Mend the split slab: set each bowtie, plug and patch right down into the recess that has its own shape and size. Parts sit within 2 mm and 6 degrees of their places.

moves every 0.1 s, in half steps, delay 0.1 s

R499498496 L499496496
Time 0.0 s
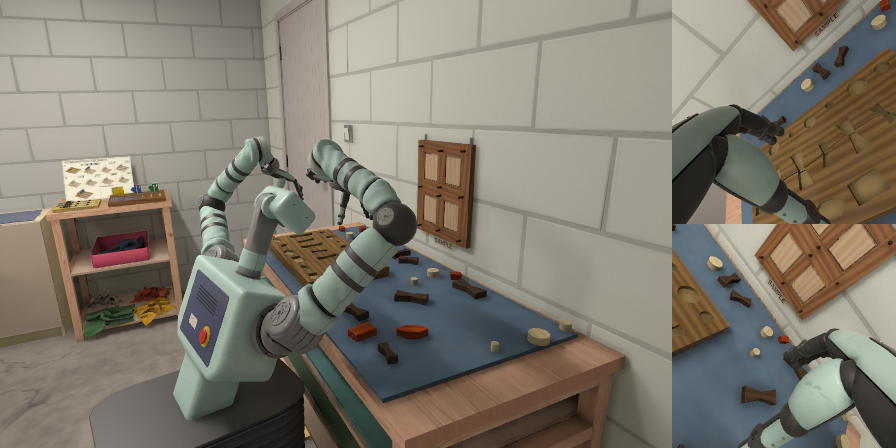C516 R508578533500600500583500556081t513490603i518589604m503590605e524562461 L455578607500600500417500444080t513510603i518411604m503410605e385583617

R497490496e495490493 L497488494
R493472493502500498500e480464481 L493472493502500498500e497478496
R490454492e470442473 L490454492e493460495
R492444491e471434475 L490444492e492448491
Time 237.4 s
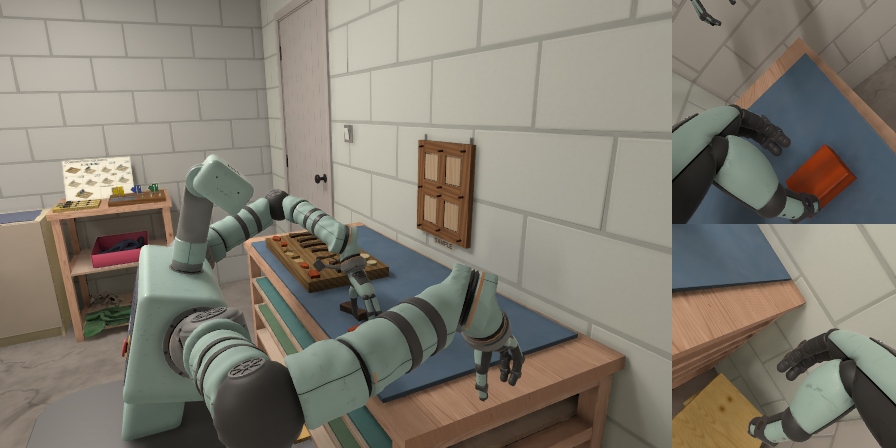C516 R553607389501600496579501561050t513508604i517570606m504571605e472573338 L509629487501600500446500584052t513493604i518428605m504428605e450572562

hold
hold
L496512501500502502500
L496526501t500498500i500502500m500502500
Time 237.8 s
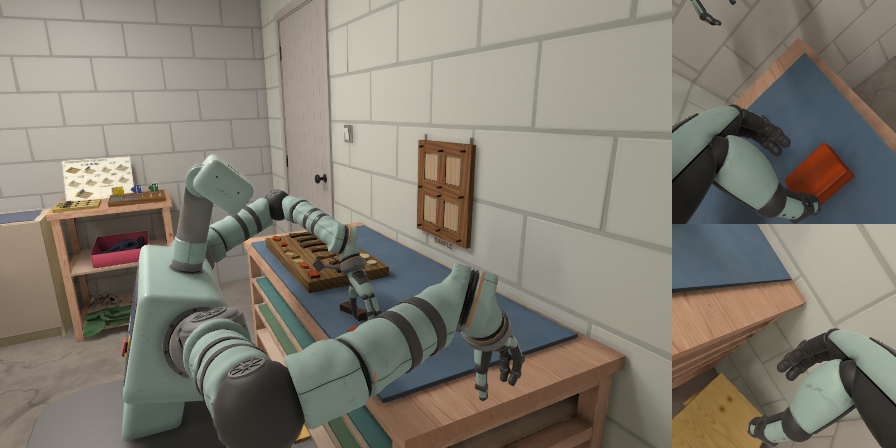C516 R553607389501600496579501561050t513508604i517570606m504571605e472573338 L509629488500600500446500584052t513493604i518428605m504428605e450572563

L496530501t500494500i500503500
L496524501t500498500i500502500
L498514500t500494500i500506500m500507500
L498506500i500510500m500510500
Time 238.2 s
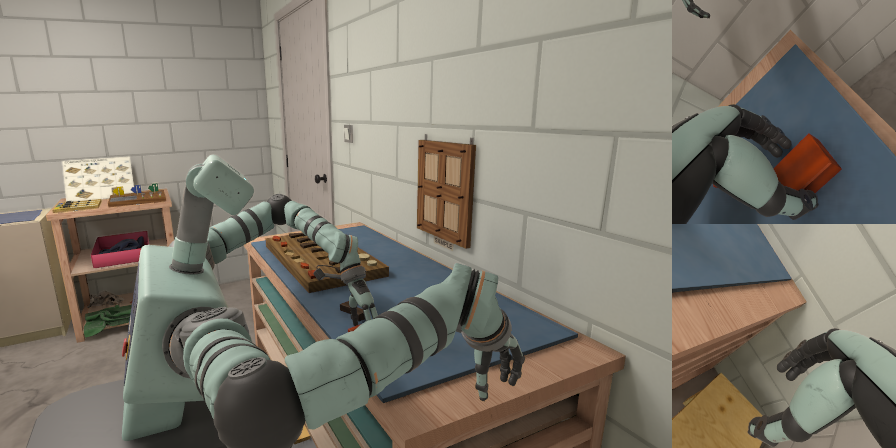C516 R553607389501600496579501561050t513508604i517570606m504571605e472573339 L509636488499600500446500584046t513490604i517431605m504430605e451576563

L496502501i500505500m500505500
Lt500496500i500505500m500505500
Lt500497500m500501500
Lt501490498i500508498m500503499
Lt501482496i500512497m500506498
Lt502480496i500513497
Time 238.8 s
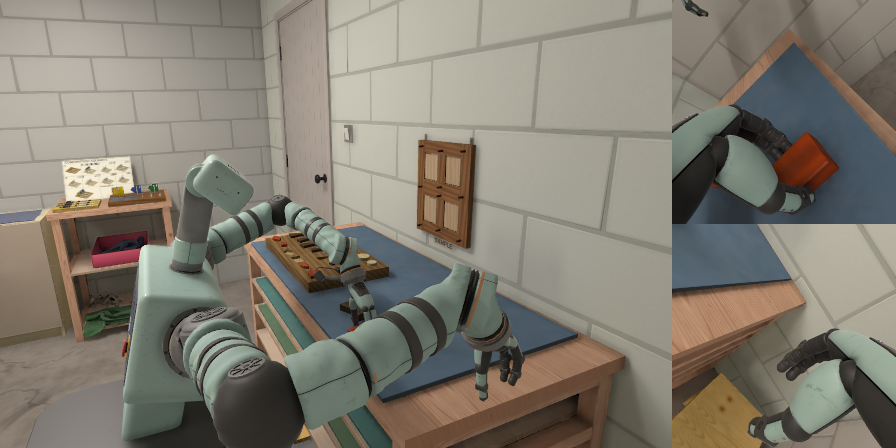C516 R553607389501600496579501561050t513508604i517570606m504571605e472573338 L508637488500600500446500584034t513486605i517439605m504438605e451577563

L498492500t502479495i500514497m500508498
L498474502
L496452509500496500500
L484438532500484500500
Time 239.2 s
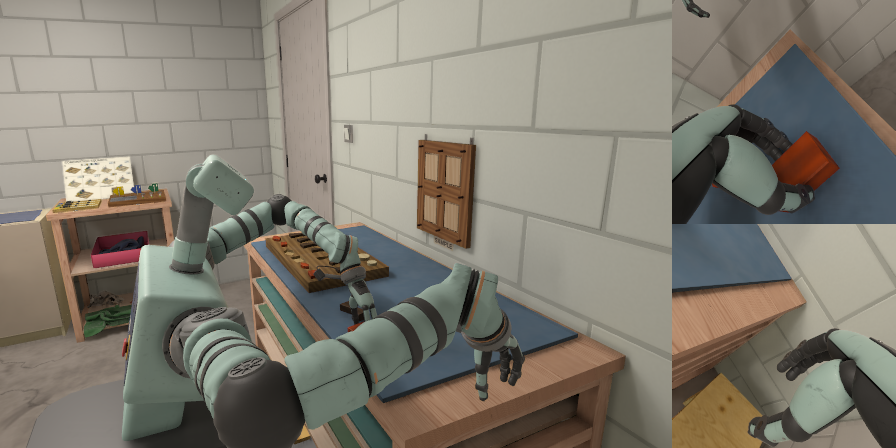C516 R553607389501600496579501561050t513508604i517570606m504571605e472573338 L509634488500600500446500584033t513485604i518440605m504439605e451576563

L473436560500472500500
L463456583498466500500e424460541
L459478595500466500500e417474545
L458492600500466500500t502481496i499513497
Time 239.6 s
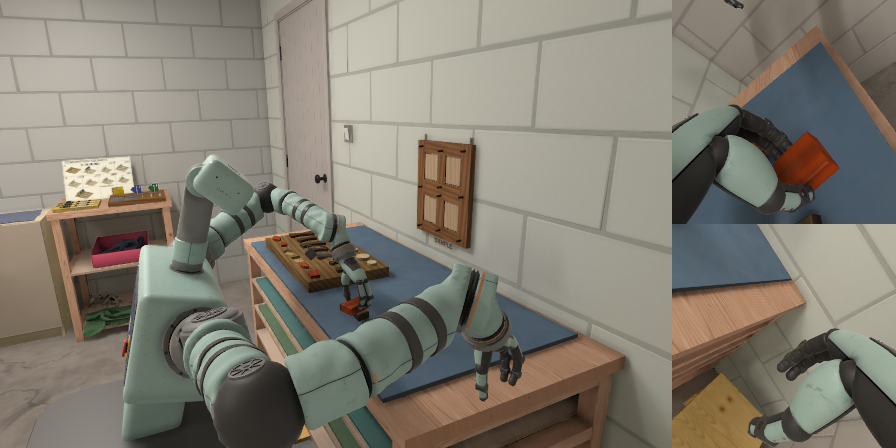C516 R553607389501600496579501561050t513508604i517570606m504571605e472573338 L504623500500600499432500573032t513485604i518439605m504439605e438567570

L459498602500466502500
L459500602500466502500
L459498602500466502500t501482496i499512497m500506498
L459498602500466502500
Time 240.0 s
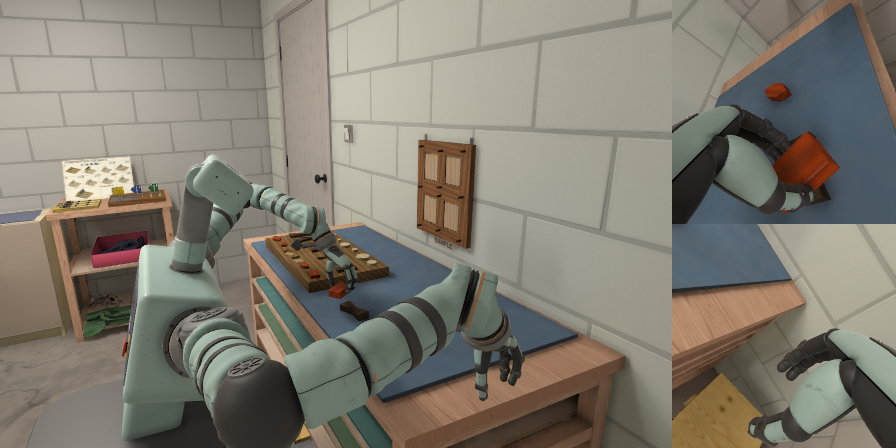C516 R553607389501600496579501561050t513508604i517570606m504571605e472573339 L495622522500600499415501553033t513485604i518440605m504439605e418566580

L459500602502464502500t501483496i499511497
L459500602502464502500
L459498602500466500500
L458498600500466500500t501480495i500513497
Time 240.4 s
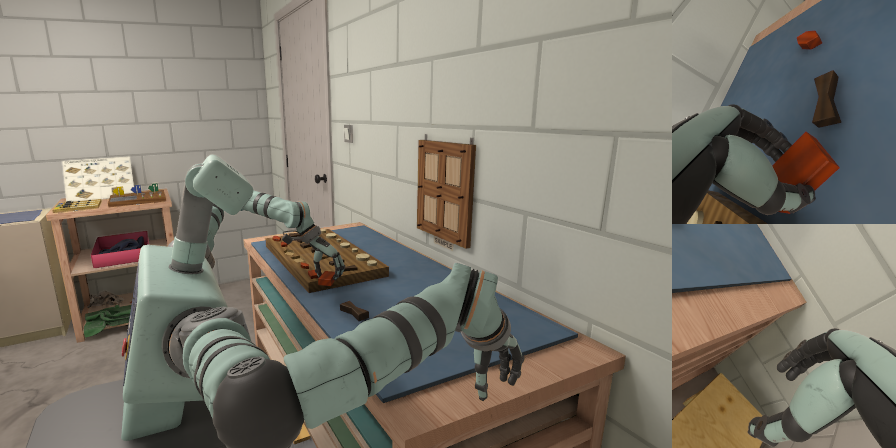C516 R553607389501600496579501561050t513508604i517570606m504571605e472573339 L487622544500600499404500528033t513485604i517440605m504439605e398569583

L459498602502466502500t501479495
L459498602502466502500m500506499
L458498600502466502500
L458498600500464500500m500507498
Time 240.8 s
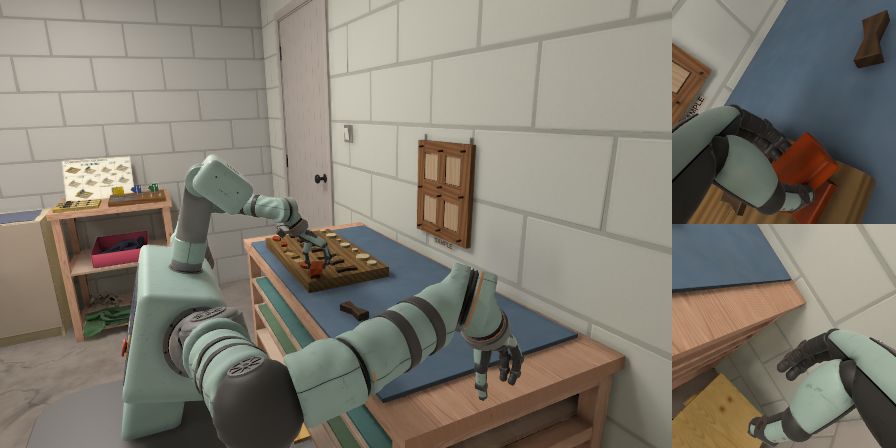C516 R553607389501600496579501561050t513508604i517570606m504571605e472573339 L478622566500600499400500503033t513485604i517440605m504439605e382573583

L459498602500464500500
L459498602502466502500
L460500597502466502500
L463504591502468500500t501481496e485510497
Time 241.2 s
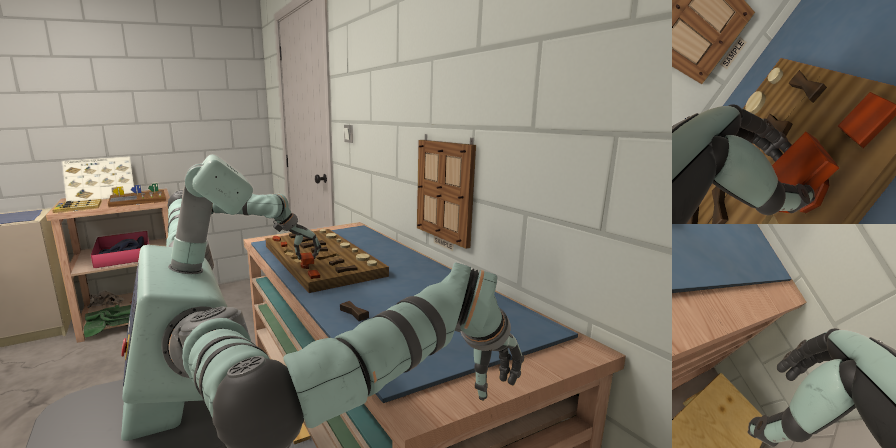C516 R553607389501600496579501561050t513508604i517570606m504571605e472573339 L469622589500600499403500476033t513485604i517439605m504439605e372574580

L467508580502472500500
L476512558500482502500
L486514533500490502500
L492510514502496500500
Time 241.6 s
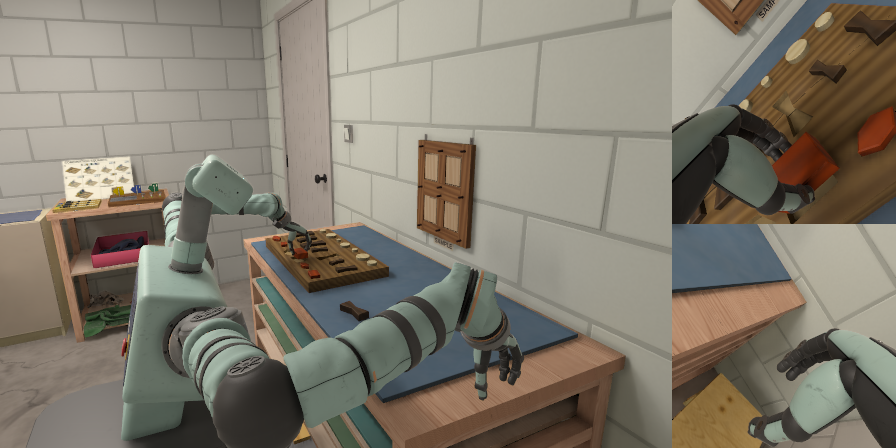C516 R552607390501600496579501561050t513508604i517570606m504571605e472573339 L462625606500600498410499457033t513485604i517440605m504439605e369576579

Lt501481496i500512497m500506498
hold
hold
hold
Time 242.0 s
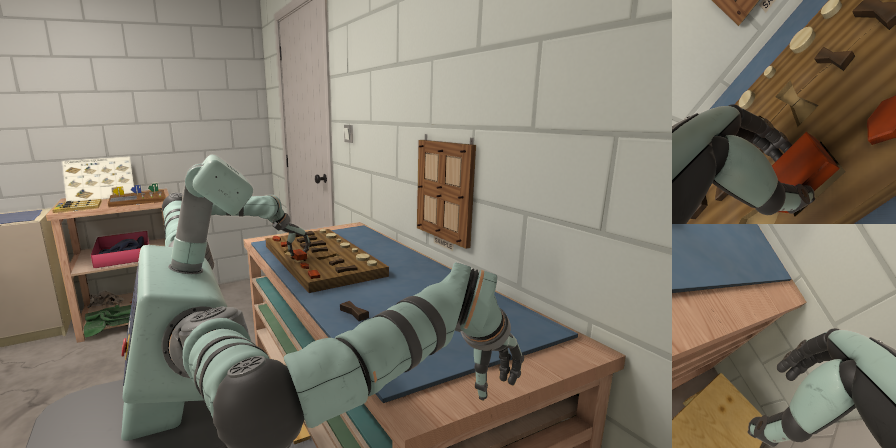C516 R553607390501600496579501561050t513508604i517570606m504571605e472573339 L461626608500600499410500456033t512485604i518440605m504439605e369576579

hold
L502496498
hold
hold
L498496498
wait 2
L493498497500498500500
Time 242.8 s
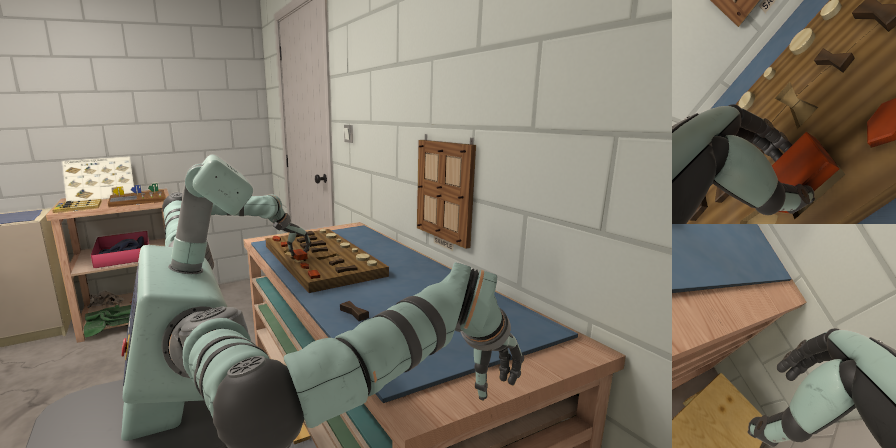C516 R553607390501600496579501561050t513508604i517570606m504571605e472573339 L462626608500600499410500456033t512485604i518440605m504439605e369576579

L491500498
L494500499500498500500
L496502499
L498502498
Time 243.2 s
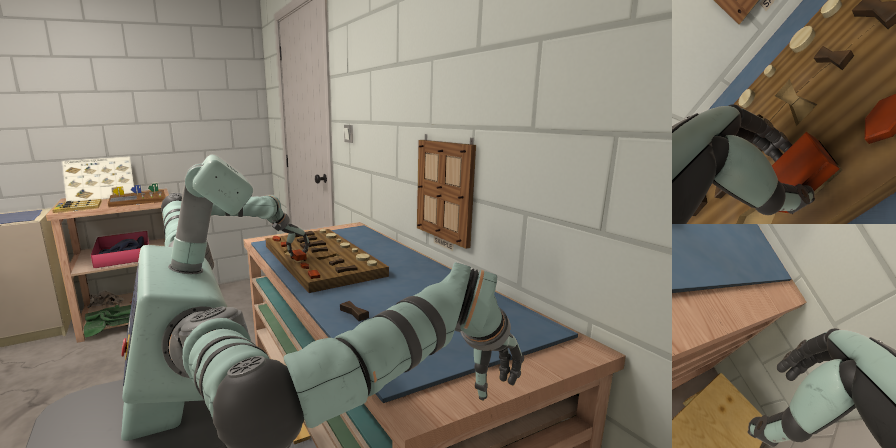C516 R553607390501600496579501561050t513508604i517570606m504571605e472573339 L461627608500600499411500454033t512485604i518440605m504439605e368576579

L498504500
L498506500
L498506500
L498508500
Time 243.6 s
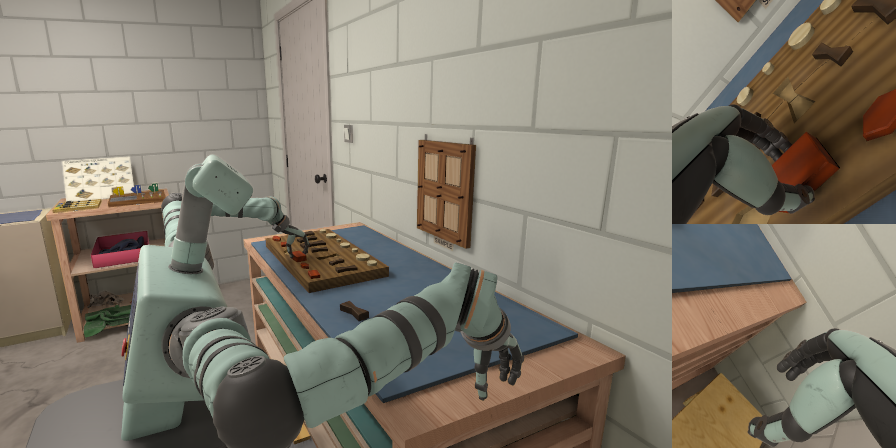C516 R553607389501600496579501561050t513508604i517570606m504571605e472573339 L461628608500600499411500454033t512485604i518440605m504439605e369576579

L496508501
L496506501
Lt502480496
hold
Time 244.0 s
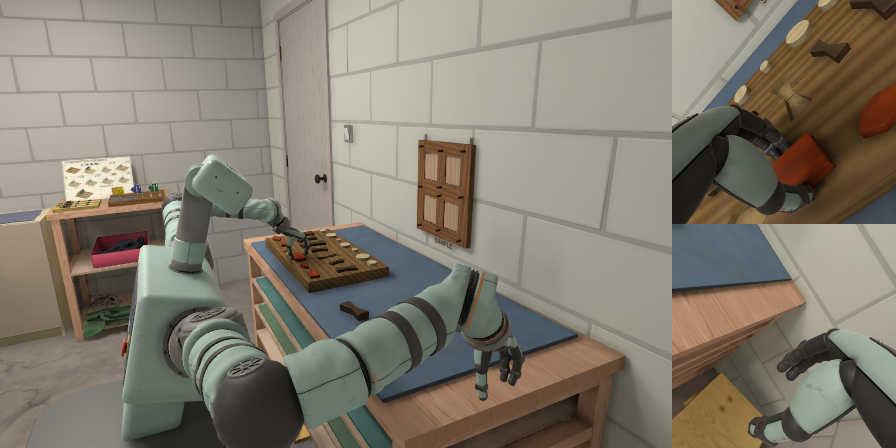C516 R553607389501600496579501561050t513508604i517570606m504571605e472573339 L461630608500600499411500454033t512485604i518440605m504439605e369576579

Lt502480495i499513497
Lt501485497i499510498m500505499
Lt500495500i500503500m500502500
L496498501t500501500i501500500m500499500
L496494501t500501500i500499500m500499500
L496490501t500502500i500498500m500498500
L496478499t500502500i500498500m500498500
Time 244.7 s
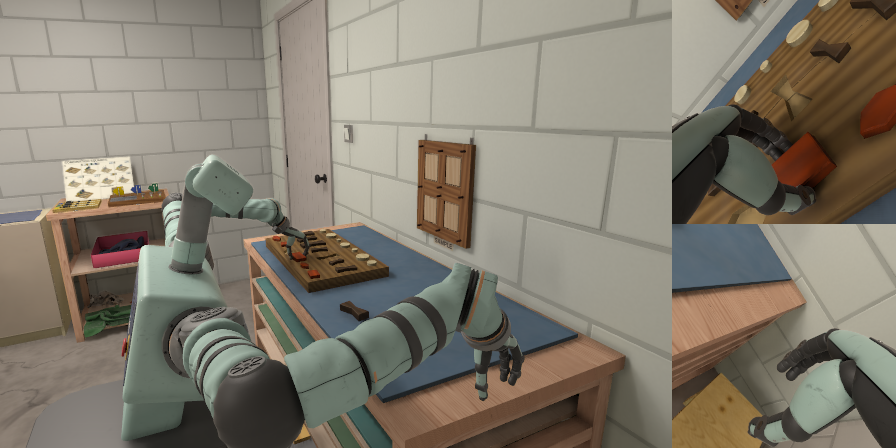C516 R553607390501600496579501561050t513508604i517570606m504571605e472573339 L461629608500600499411499454036t513487605i518437606m503437605e369576579

L491472496t500500499i500501500m500500499
L477478488t500499500i500501500m500501500
L468486482t500498500i500500499
L475494487i500499500
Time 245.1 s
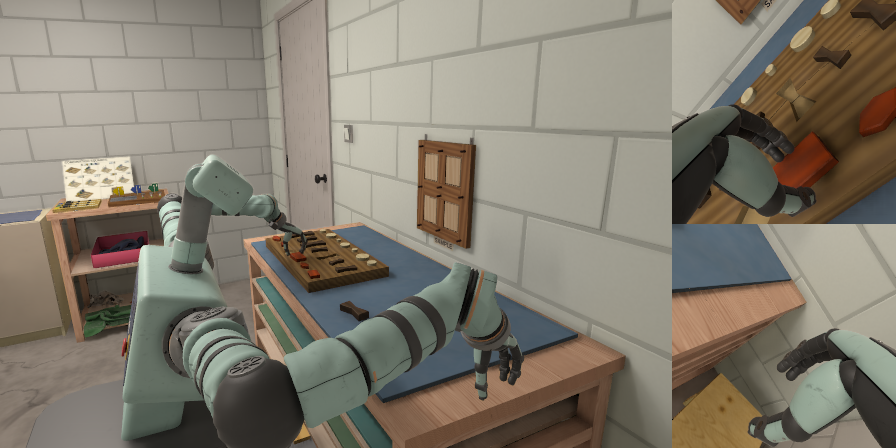C516 R553607390501600496579501561050t513508604i517570606m504571605e472573339 L457625606500600499411500454037t513487604i518437606m503437605e366576578

L487500494500502500500
L496504499m500499500
L498510500
L498512500
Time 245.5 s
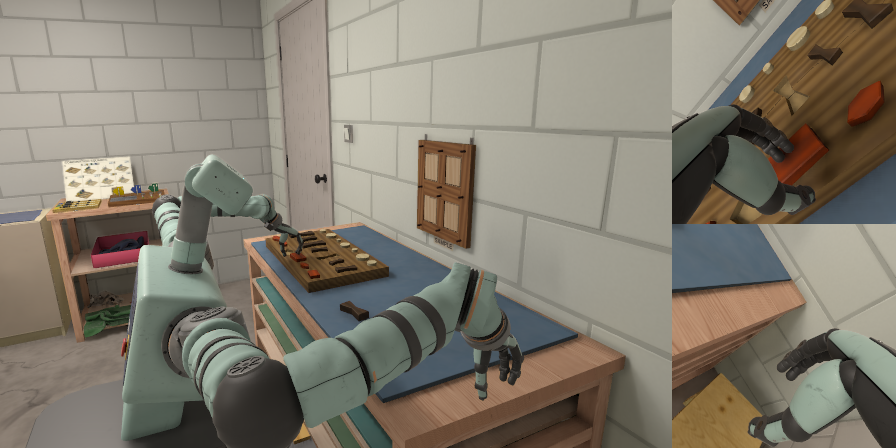C516 R553607390501600496579501561050t513508604i517570606m504571605e472573339 L455626605500600500411500455036t513486604i518436606m503437605e363576576

L496514501e503508504
L496516501
L496520503
L497524505
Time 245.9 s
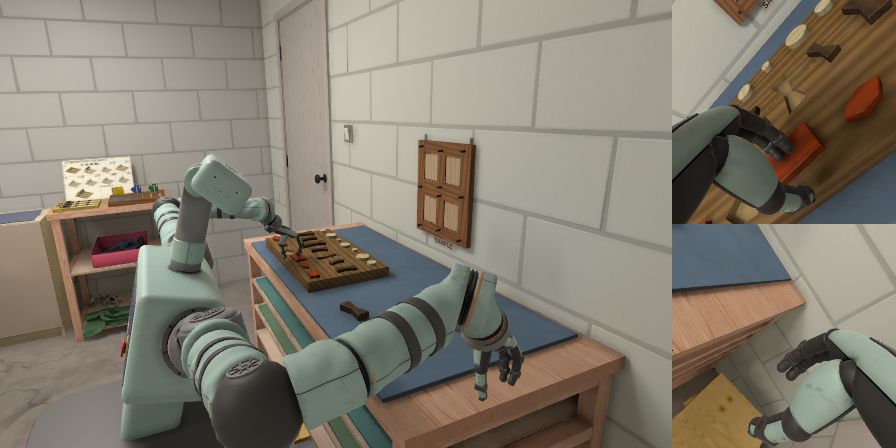C516 R552607389501600496579501561050t513508604i517570606m504571605e472573339 L455627605502600500411501455037t513486604i517436605m503436605e362578576

L497526505
Lm500500501
L497526505499500506500
hold
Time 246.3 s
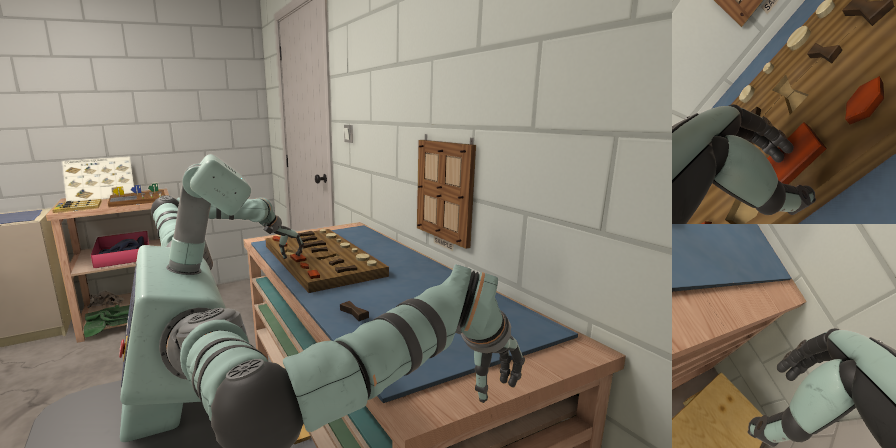C516 R552608389501600496579501561050t513508604i517570606m504571605e473573339 L455627605503600501411503455036t513486604i518437605m503437604e362577577

hold
R495496527500494500500i500501500 L494496503t500503500i501495501m500495502
R492500553500488500500t500501500i501500500m500499500 L494468503497502507500t500506500i501490501m500490502
R486504576500482500500 L500442502499514504500t500506500m500491500
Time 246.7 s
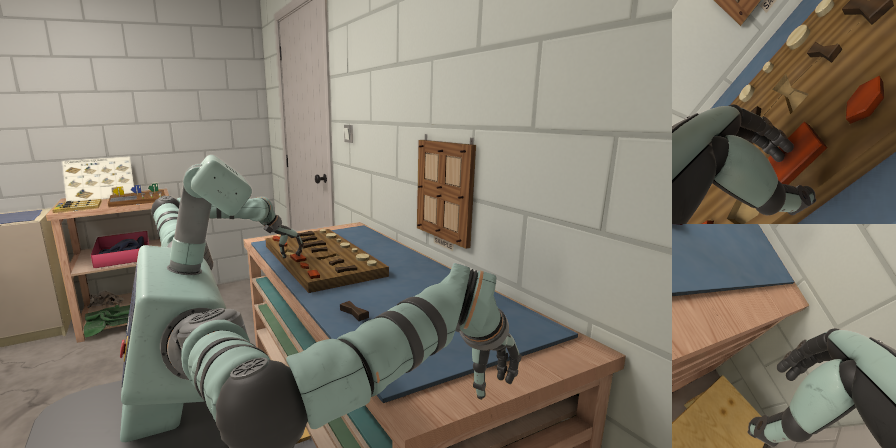C516 R552608393501600496577501563050t513508604i517571606m504571605e473573339 L455626606501600501411501455040t513487604i518434605m503434606e362578576

R483506589502478500500i500499500 L501430496498526502500i500496500m500496499
R480508598502476500500 L508430488500530500500i499500500m500500499
R481510601502476500500 L520438486500530500500
R485512603502474502500 L531460484500526500500
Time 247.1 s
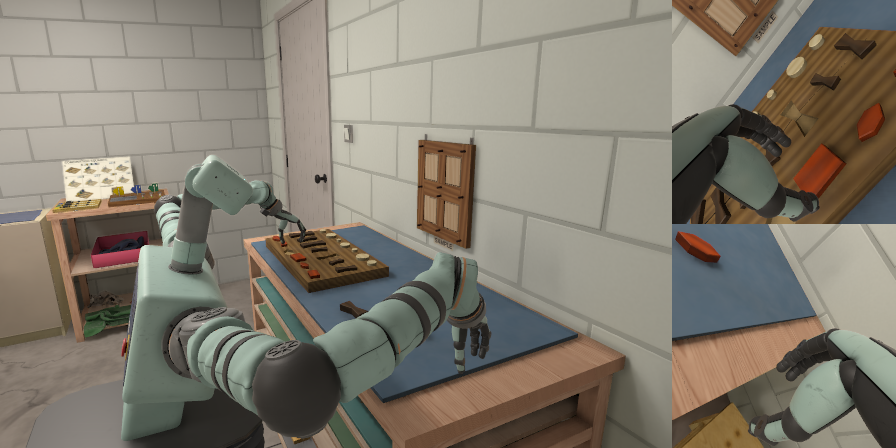C516 R549610413502600497566501575049t513508604i518570606m504570605e481572344 L457612605500600500404500473050t512492604i518429606m503429605e364577577

R485514603502474502500 L537482481500522500500
R483514601502474500500e555494553 L531492482500514500500
R481514601502474500500e554494557 L520496486
R483514599502476502500e555500563 L506498491
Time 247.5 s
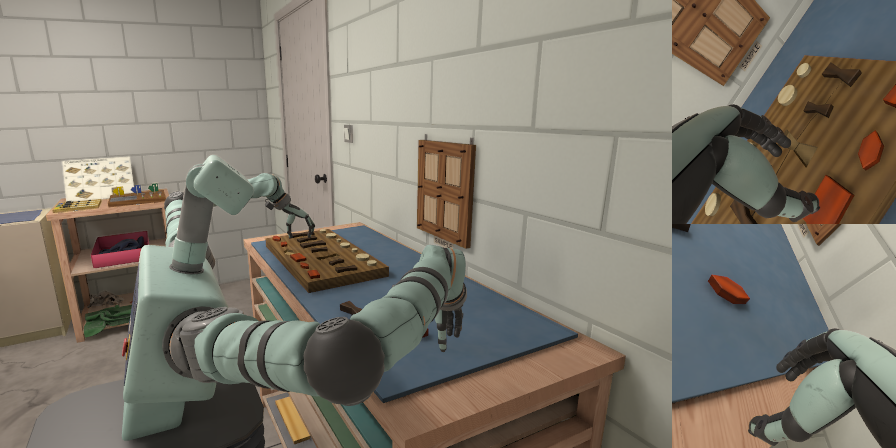C516 R546614437502600498549501587049t513509604i518570606m504570605e493571354 L464608601500600500401500486050t513492604i517429606m503429605e370575580

R483516599502476502500e554502569
R483518599502474500500
R484520599502474500500
R484524599502476502500
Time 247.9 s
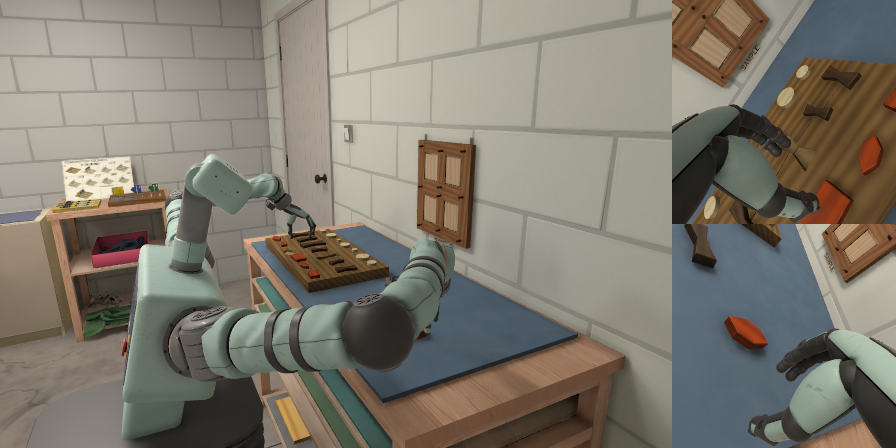C516 R542618459501600498531501595049t513509604i518570606m504570605e505571369 L465609601500600500401500486050t513492604i517429606m503429605e371574580

R486526596502476502500 L500496498
R487530588502476500500
R488532574502480500500e524522571
R491530547502488500500
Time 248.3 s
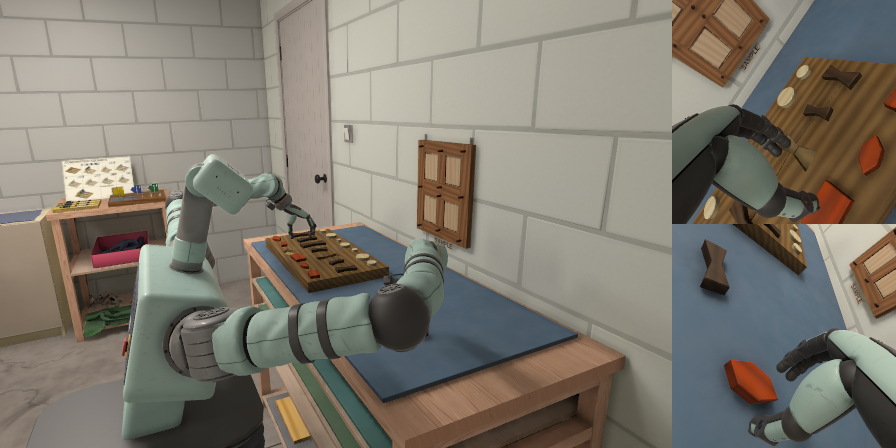C516 R540625481500600499513501599049t513509604i518570606m504570605e514576387 L465609601500600500401500486050t513492604i517429606m503429605e371574580

R496524521502494500500
R499512506
hold
hold
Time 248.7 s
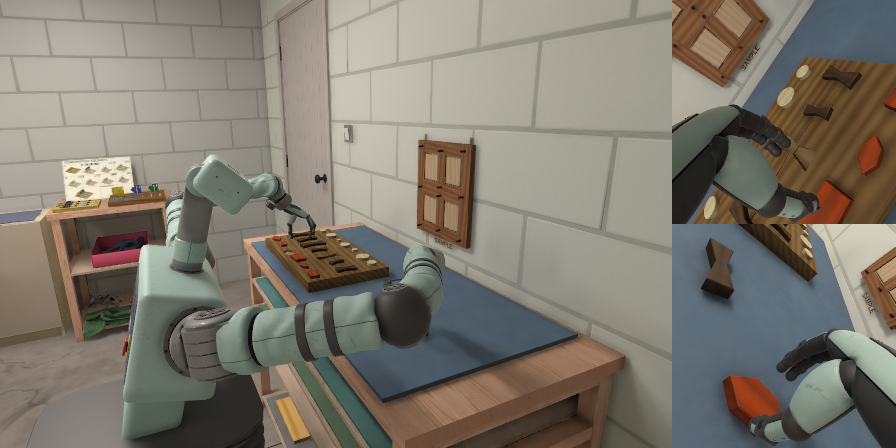C516 R539630486500600500509500600049t513509604i518570606m504570605e516579393 L465608601500600500401500486050t513492604i517429606m503429605e371574580

R497498496
R499500496
R501510496
R501522496502498498500t500502500i500498500m500498500
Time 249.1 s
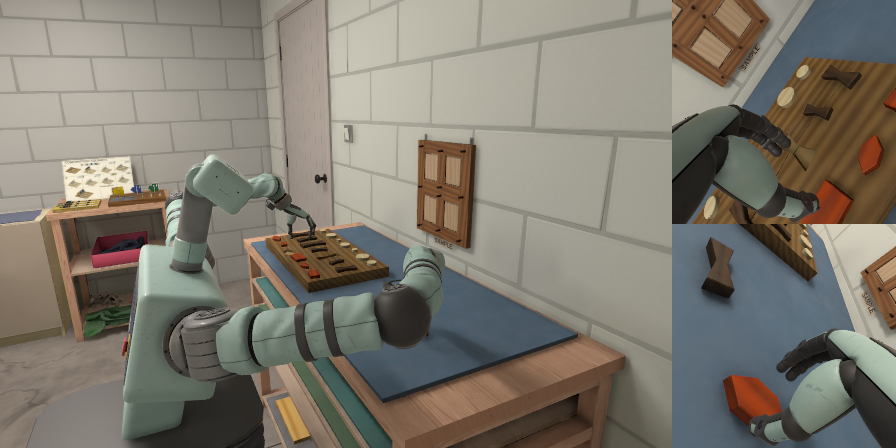C516 R539630486500600500509500600049t513509604i518570606m504570605e516579393 L465609601500600500401500486050t513492604i517429606m503429605e371574580

R501526496t500505500
R501524496t500502500m500498500
R499516496t500507500i500494500m500493500
R498506498t500504500i500490500m500489500
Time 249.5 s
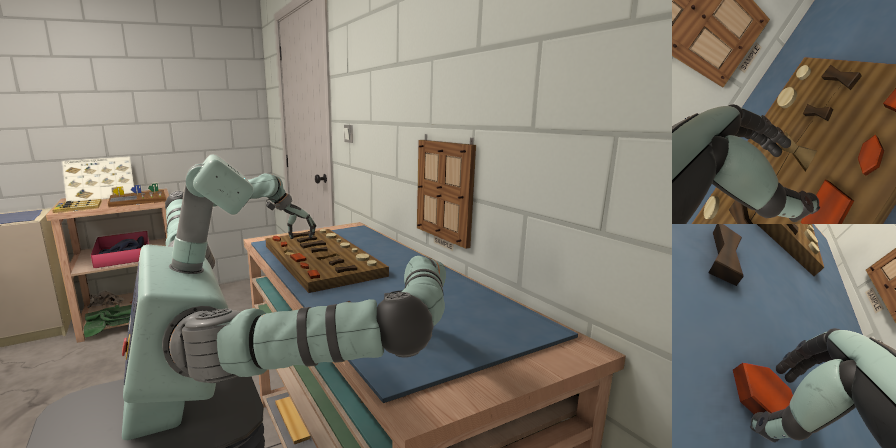C516 R540636485501600500508500600044t513512604i518568606m504568605e516582393 L465609601500600500401500486050t513492604i517429606m503429605e371574580

Rt500504500i500495500m500495500
R500498498t500504500i500495500m500495500
Rt500503499i500496499m500499499
Rt500510498i500491498m500496499
Rt501518496i500487497m500494498
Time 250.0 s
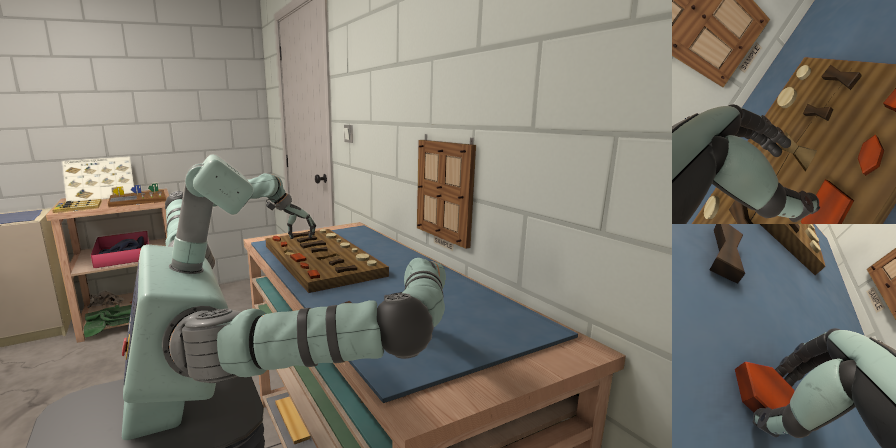C516 R540637486501600500508500600032t513515604i518560606m504560605e517583393 L465609601500600500401500486050t513492604i517429606m503429605e371574580

Rt502520495i500487496m500493498
Rt502521495i499486496m500493498
Rm500493498
R499498494
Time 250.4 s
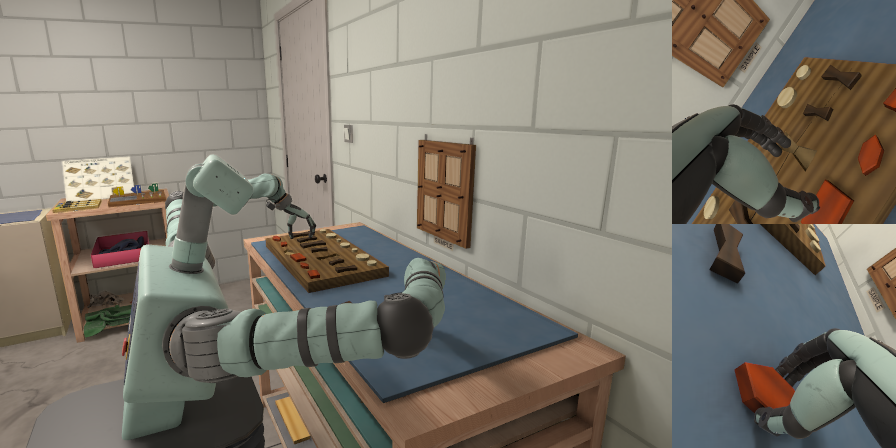C516 R540637486501600500508500600030t513516604i518558605m503559605e517583393 L465609601500600500401500486050t513492604i517429606m503429605e371574580

hold
R499496494
hold
hold
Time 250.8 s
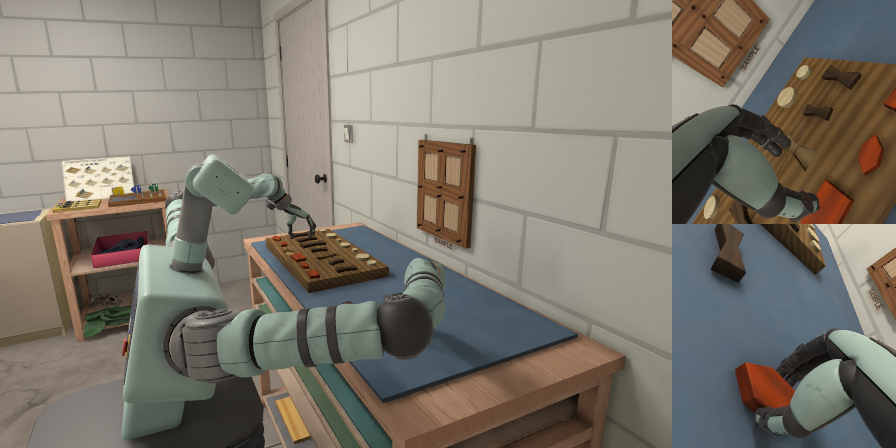C516 R540637485501600500508500600030t513516604i517558605m503559605e516583392 L465609601500600500401500486050t513492604i517429606m503429605e371574580

R498478498
R496458499500502500500
R489446506500514500500
R480444514500528500500
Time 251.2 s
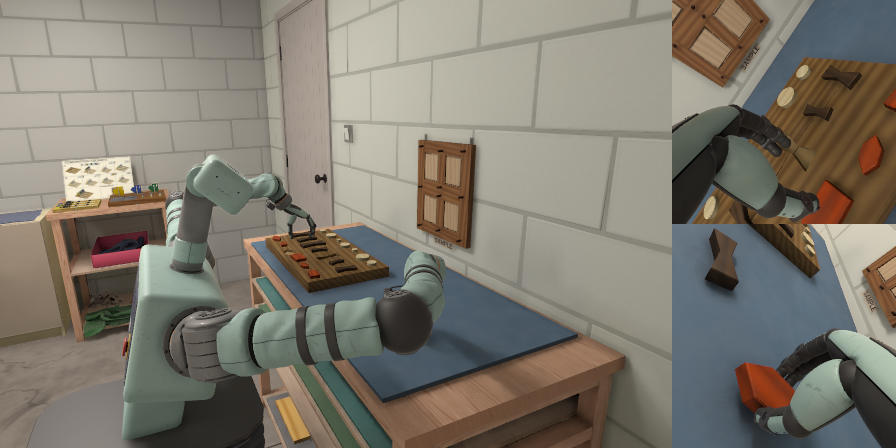C516 R539631485501600500511500599030t513516604i517558605m503559605e516581392 L465609601500600500401500486050t513492604i517429606m503429605e371574580

R468452525500534500500
R457466531500534500500
R452478536500534500500e488452541
R452486538500534500500e485450548
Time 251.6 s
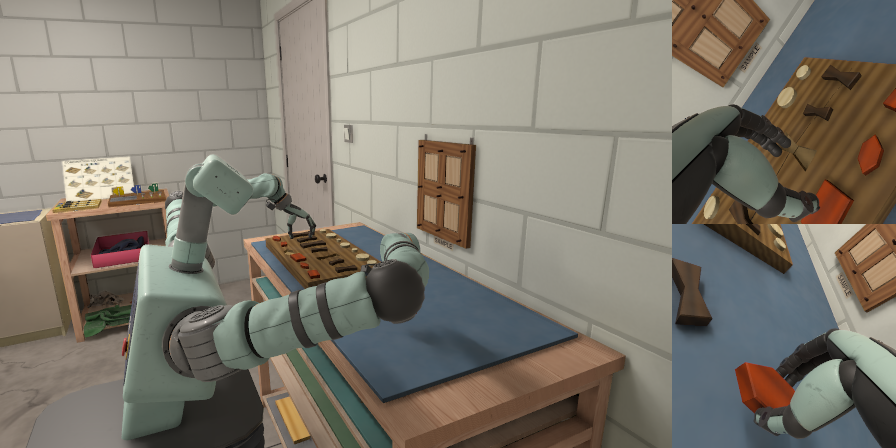C516 R532623491501600500535500594030t513516604i517558605m503559605e514570396 L465609601500600500401500486050t513492604i517429606m503429605e371574580

R450492538502534500500
R448494539502534500500
R448496539500534502500
R450498538500534502500
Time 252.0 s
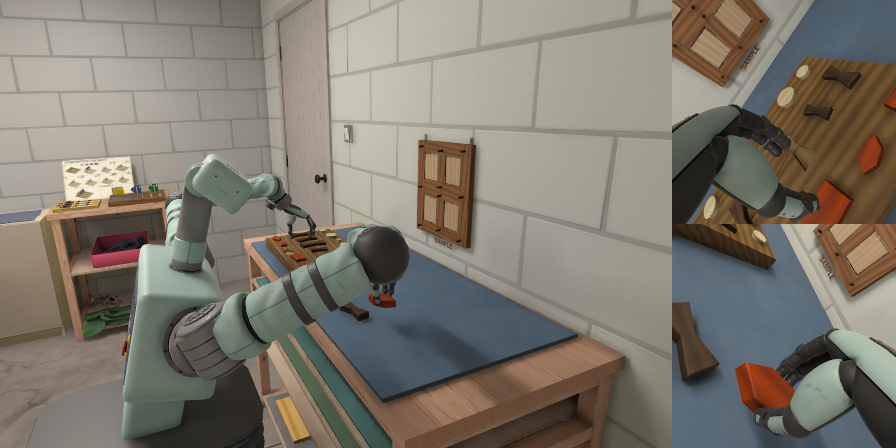C516 R521621501501600500558500581030t513516604i517558605m503559605e510559407 L465609601500600500401500486050t513492604i517429606m503429605e371574580

R450498538500534500500
R450496538500534500500
R448496539502534500500
R448496539502534500500
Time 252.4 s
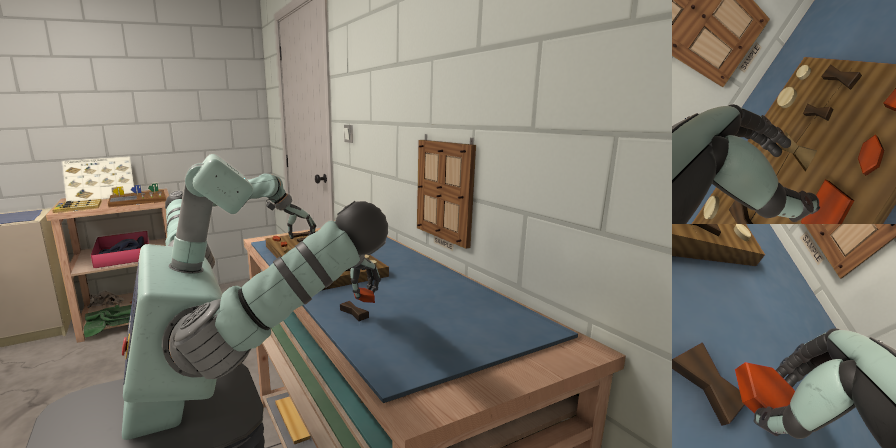C516 R510621510501600499577500563030t513516604i517558605m503559605e504553423 L465609601500600500401500486050t513492604i517429606m503429605e371574580

R450496538500536500500
R450498538500534500500
R454498535502530500500
R459496530502526500500
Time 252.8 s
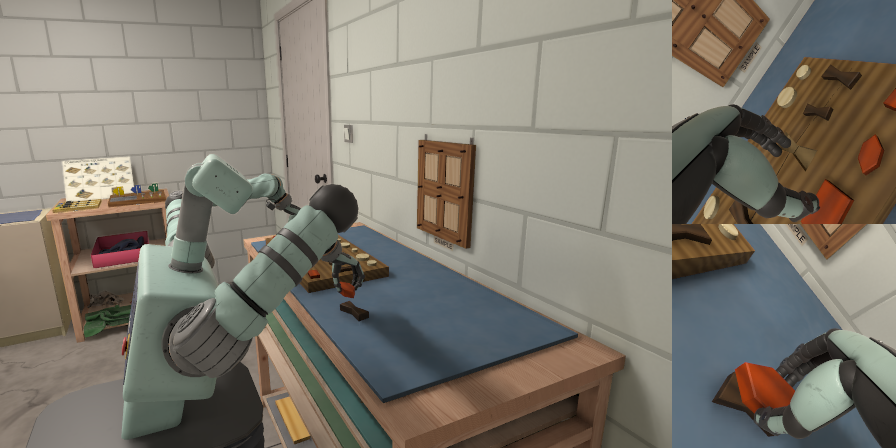C516 R499622519501600499591500541030t513516604i517558605m503559605e492548440 L465609601500600500401500486050t513492604i517429606m503429605e371574580

R468496523500516500500
R478496514500508500500
R489496506
hold
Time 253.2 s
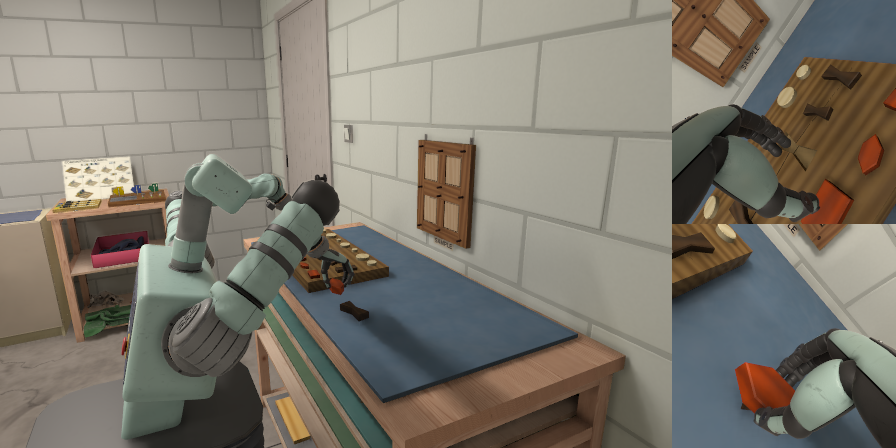C516 R494621524501600499595499530030t513516604i517558605m503559605e484547449 L465609601500600500401500486050t513492604i517429606m503429605e371574580

hold
hold
B500502500
B500508500
B500517500
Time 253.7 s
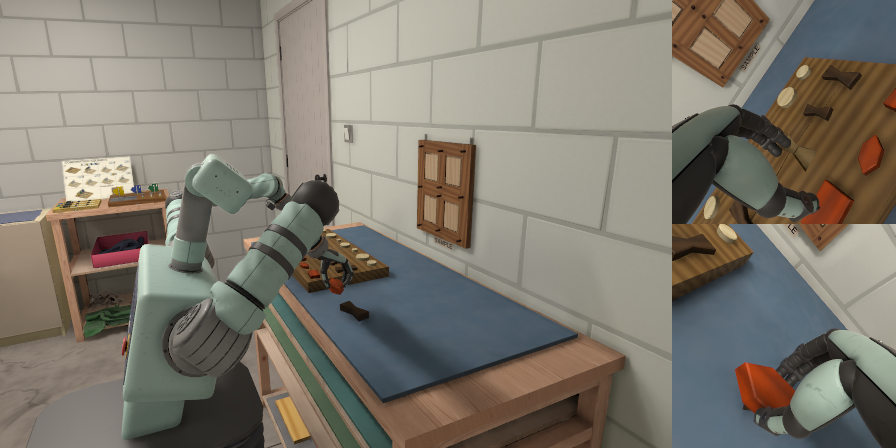C516 R493621524501600499595499531030t513516604i517558605m503559605e483547450 L465608601500600500401500486050t513492604i517429606m503429605e371574580

B500526500
B500535500
B500543500
B500549500
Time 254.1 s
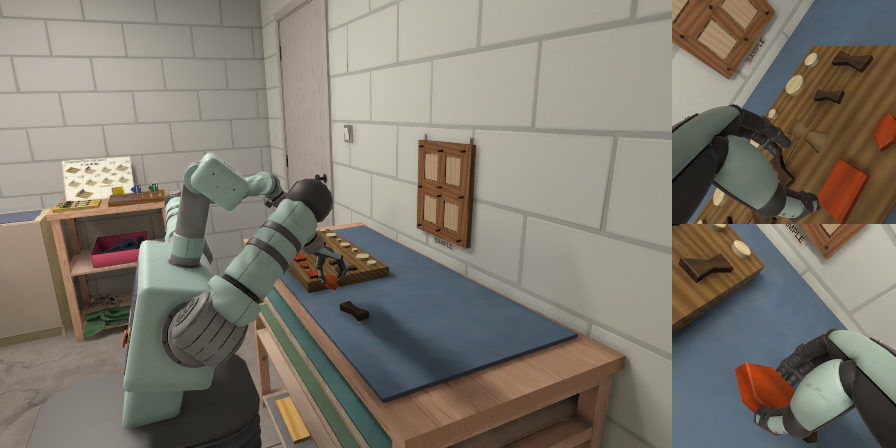C516 R489621534501600500595500531030t513516604i517558605m503559605e479547460 L461608611500600500401500486050t513492604i517429606m503429605e367574590

B500554500
B500560500
B500564500
B500566500
